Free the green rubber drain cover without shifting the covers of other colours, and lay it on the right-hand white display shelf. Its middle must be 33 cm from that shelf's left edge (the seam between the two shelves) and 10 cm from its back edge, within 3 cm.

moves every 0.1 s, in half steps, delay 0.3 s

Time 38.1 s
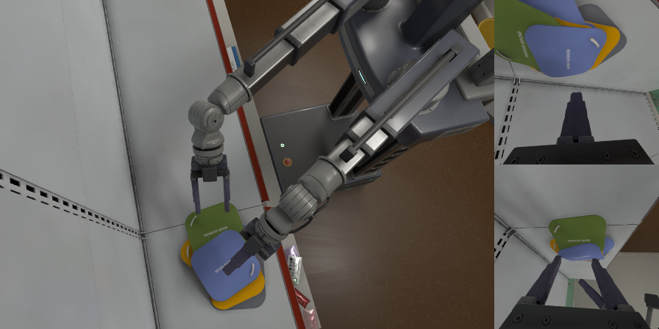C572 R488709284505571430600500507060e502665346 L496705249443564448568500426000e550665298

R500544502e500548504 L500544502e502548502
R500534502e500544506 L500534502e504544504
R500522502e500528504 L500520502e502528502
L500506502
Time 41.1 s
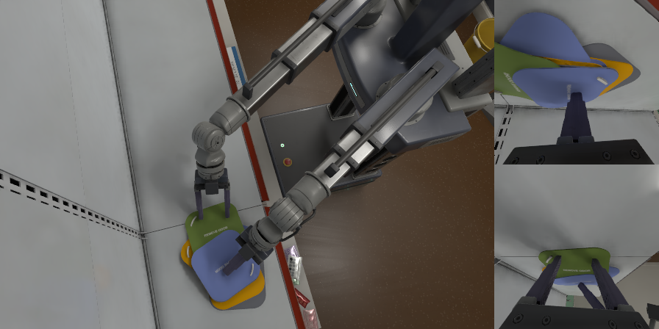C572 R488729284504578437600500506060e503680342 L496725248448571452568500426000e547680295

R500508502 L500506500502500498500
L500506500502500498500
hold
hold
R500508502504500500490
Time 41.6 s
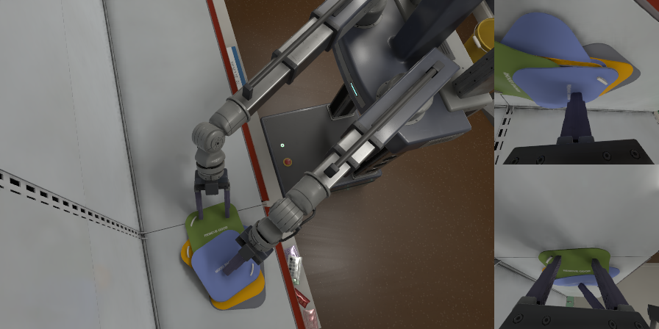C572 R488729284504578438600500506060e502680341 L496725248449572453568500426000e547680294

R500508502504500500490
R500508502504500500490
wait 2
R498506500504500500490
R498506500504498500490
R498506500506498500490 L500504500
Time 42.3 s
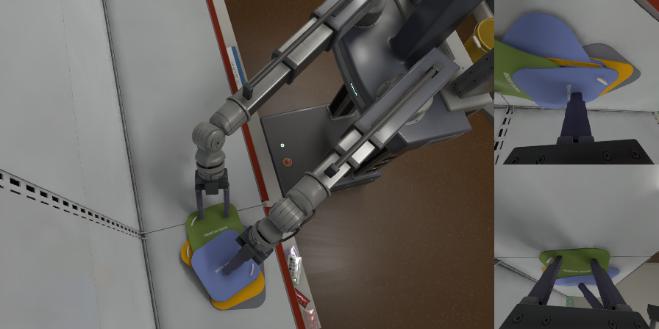C572 R488729284504578438600500506053e502681341 L496725248448572453568501426000e547681294

R498506500506500500490
R502506500504500500490
R502506500504500500490
R502506500504498500490
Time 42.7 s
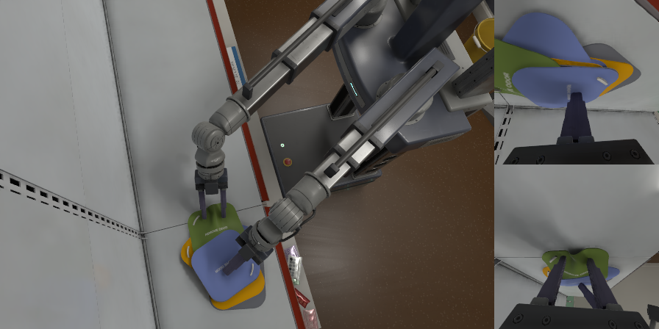C572 R488729284504578438600500506038e502681341 L496725248448572453568500426000e547681294

R500506500504498500490
R496506500504500500490
R494506500504500500490
R494506498504500500491
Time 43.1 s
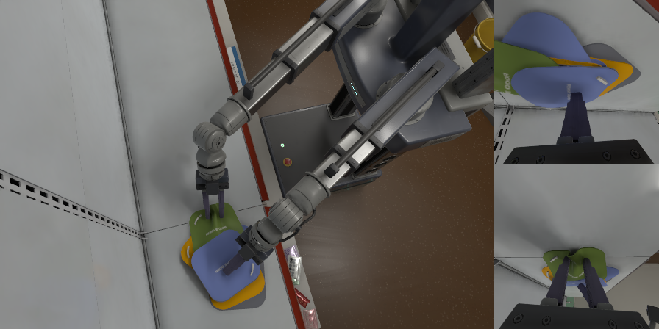C572 R489729284504579438600500506024e503680341 L497725248449572453568500426000e547680294

R496506498504500502492
R496506498504500502495
hold
hold
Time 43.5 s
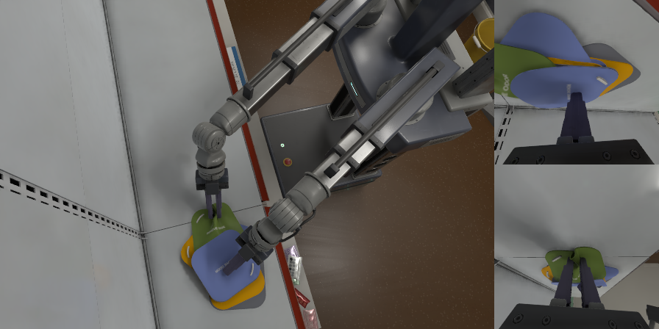C572 R489729284505579438600499506010e502680341 L496725248449572453568500426000e547680294

hold
hold
R492506501502500500500
R489500513498500500500
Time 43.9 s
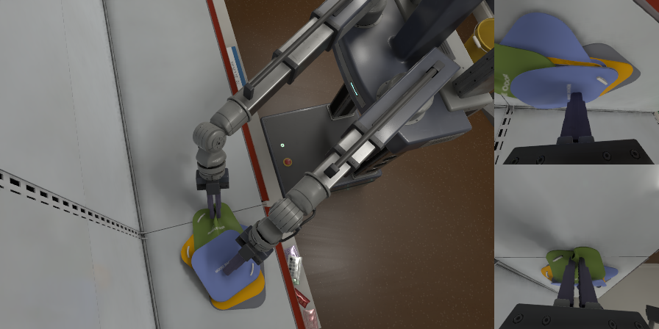C572 R489729284504579438600500507006e503680341 L496725248449572453568500426000e547680294

R484492529492502501500
R477486552490504501490
R472484566490508501500 L500502500
R469488574492510501500
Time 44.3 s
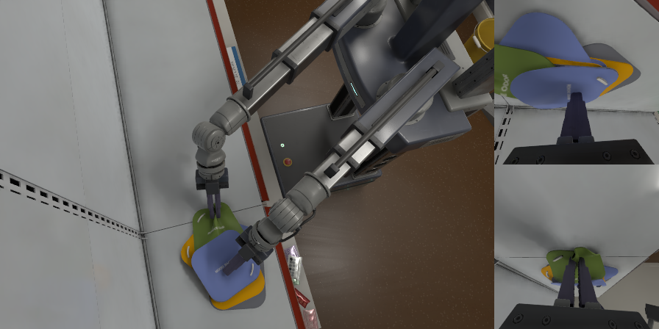C572 R489729285505578437600499507005e502681342 L496725248448572453568501426000e547681294

R471490576494512500500
R471494576496512500500
R473494574498514500500
R478496560498512500500
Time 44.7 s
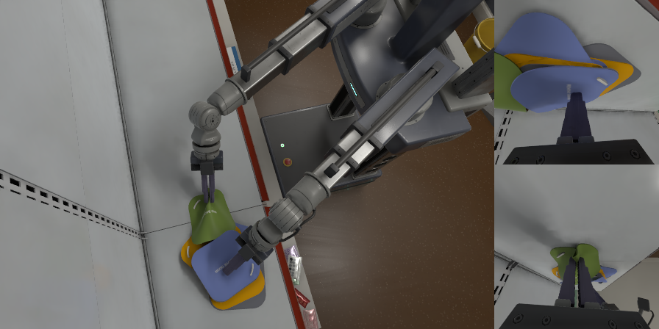C572 R484727297502574432600500502004e501681356 L496725248448571453568501426000e547681295

R485498543
R489500523500504500500
hold
R498500500
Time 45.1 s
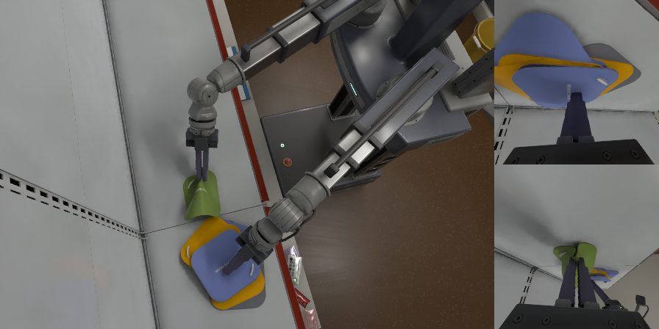C572 R479725311496572430600500494004e501681369 L496725248448572453568500426000e547681295

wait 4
R498500498
hold
hold
hold
R487500521500502500500 L500498500500500500500
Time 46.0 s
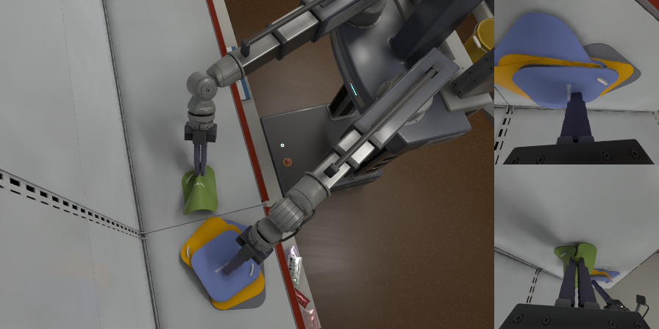C572 R478725313495572430600500493004e501681372 L496725248448572453568500426000e547681295

R475500544 L500492500496500502500
R459498573500504500500 L500486502494500506500
R450498590500504500500 L500480502493500509540
R447498600500504500500 L500476502491500509540
R445498602500504500500 L500476502491500509540
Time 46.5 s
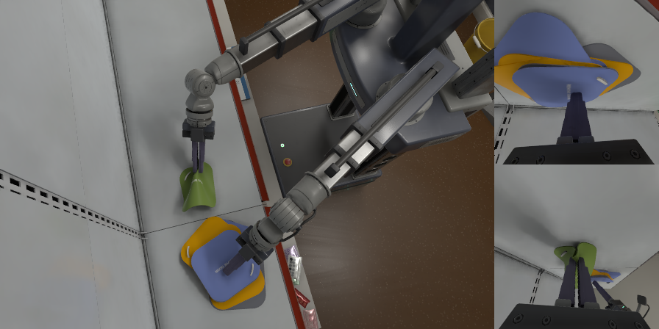C572 R475726317495572430600500492004e499681375 L496725248448571452568500426000e548681295

R445498600500504500500 L502476504491500509540
R445498600500504500500 L507474508491500511540
R447500600502504500500 L513476513493500511540
R447500600502506500500 L519478519493500509540
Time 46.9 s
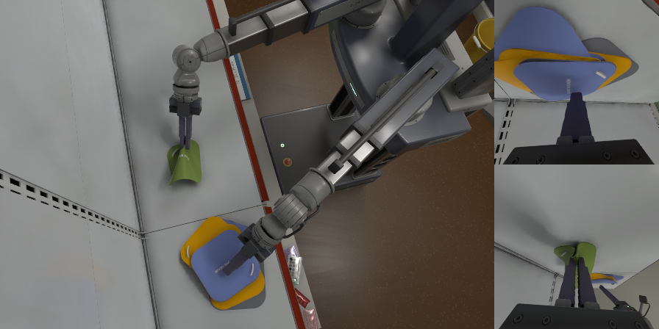C572 R465725335493571430600500490004e491681391 L496721248444565449567500426002e550681298

R448502594 L523484520494500506500
R452504585504504500500 L521486521494500504500
R462510569508502499500 L517490517
R473516552512502499500 L513492513498500502500
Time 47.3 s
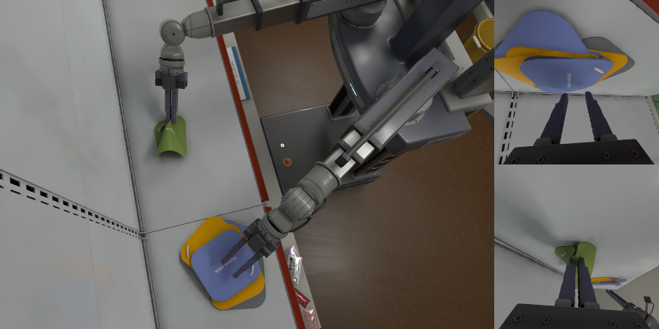C572 R454725355492571430599499488004e483681407 L499717250440558445567501426038e555681302

R484512529 L509496507
R493506513
L500498502
hold
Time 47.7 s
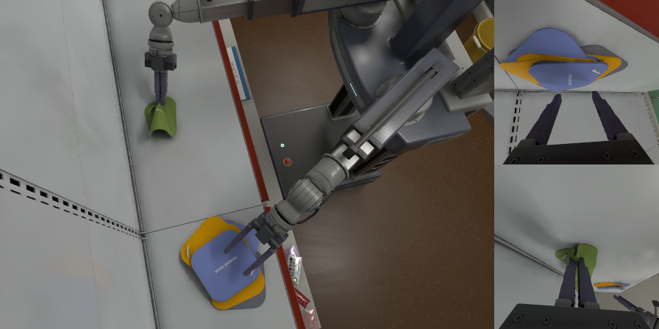C572 R446727369491574433599499486004e476681417 L502715254438555444567500426060e559681306

hold
hold
R500498502500500500500
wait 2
R500500500
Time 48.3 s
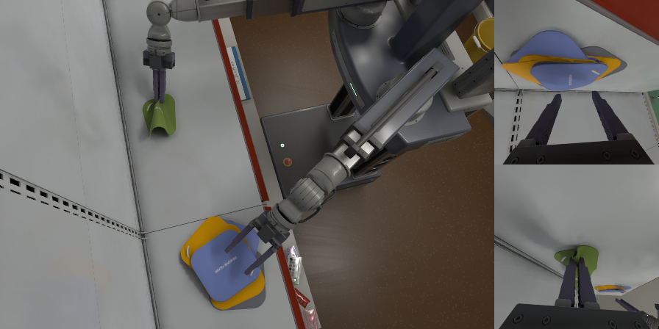C572 R445728371491575434599499486004e475681418 L503715254438555444567500426060e560681306

R500500500502502500540
R500500500500502500540
R500500502500500500540
R500500502500500500540
R500500500500500500540
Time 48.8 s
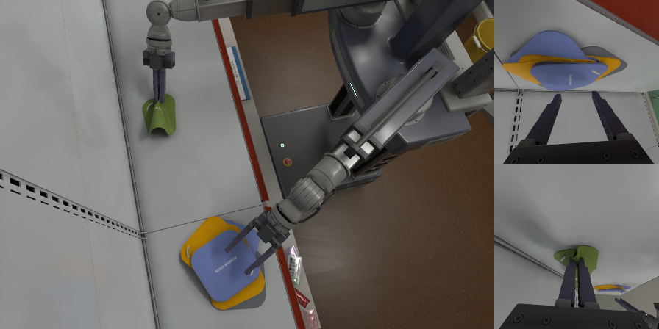C572 R446728371492575434599499487004e475681418 L503715254438555444567500426060e560681306

R500498500500500500533
hold
hold
hold
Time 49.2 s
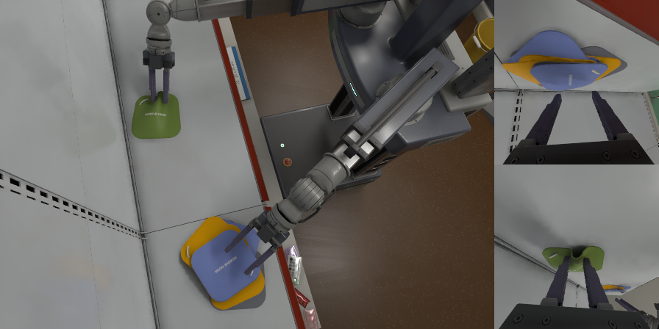C572 R445728371492575434599499486030e475681418 L503715254438555444567500426060e560681306

hold
R500498500500500500506
R500492504496502500500
R503482508488502503500
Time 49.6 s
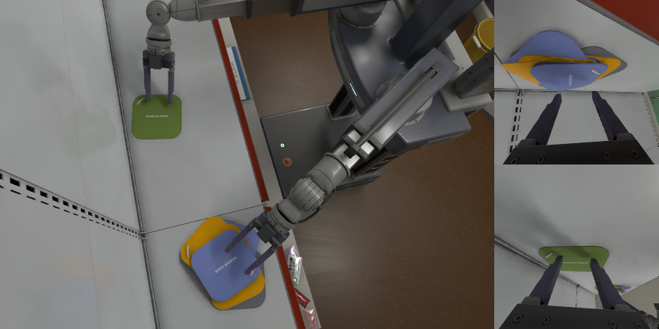C572 R445728371492575434599499487054e475681418 L503715254438555444567500426060e560681306

R507466520480500503500
R514456529474500504500
R529456546474500504500
R546464561480500503500
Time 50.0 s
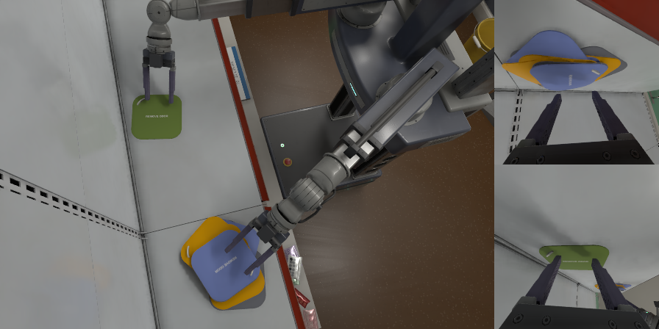C572 R445726372491573432599499486060e476681420 L503715254438555444567500426060e560681306

R557472570486500503500
R559478572488500503500
R550482559492500501500
R537488544494500500500
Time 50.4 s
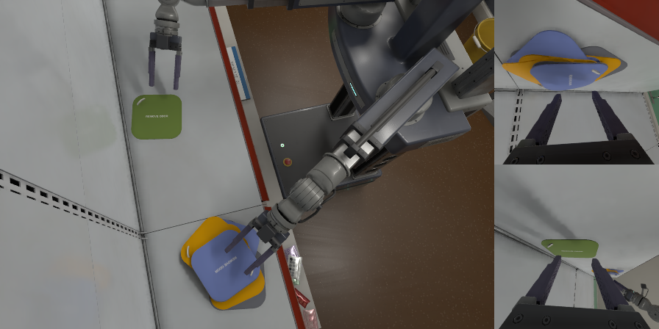C572 R451719380489561421599500486060e482681432 L503715254438555444567500426060e560681306

R520494523
R507496510
hold
hold
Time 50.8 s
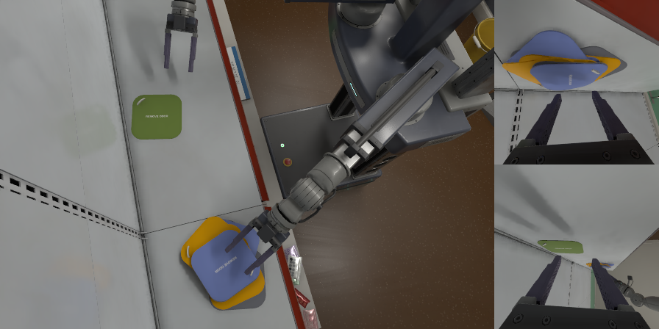C572 R461715392488555418599500486060e493681444 L503715254438555444567500426060e560681306

hold
hold
hold
hold
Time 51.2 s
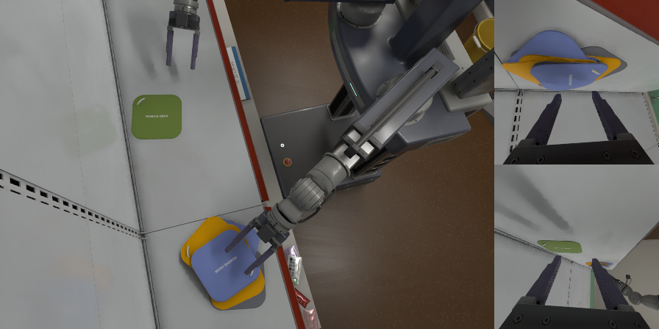C572 R461715393488555417599500486060e494681445 L503715254438555444567500426060e560681306

hold
hold
hold
hold
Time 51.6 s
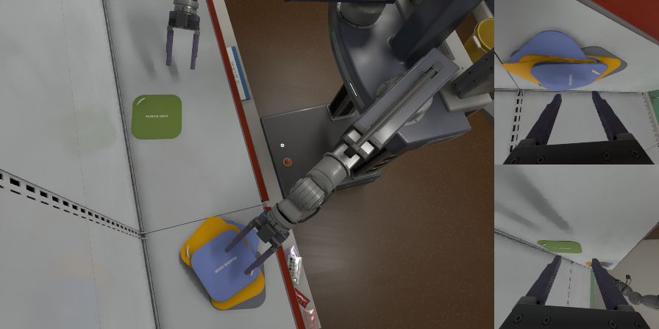C572 R461715393488555417599500486060e494681445 L503715254438555444567500426060e560681306

hold
hold
hold
hold
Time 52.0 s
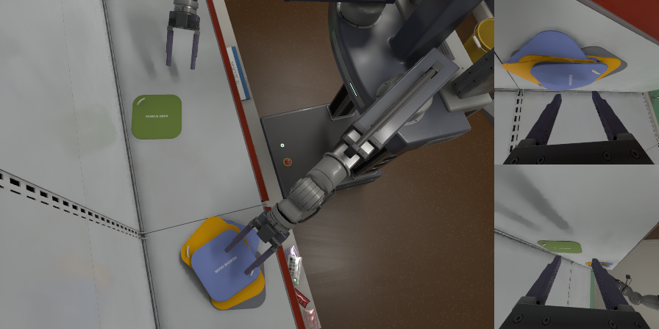C572 R461715393488555417599500486060e494681445 L503715254438555444567500426060e560681306

done
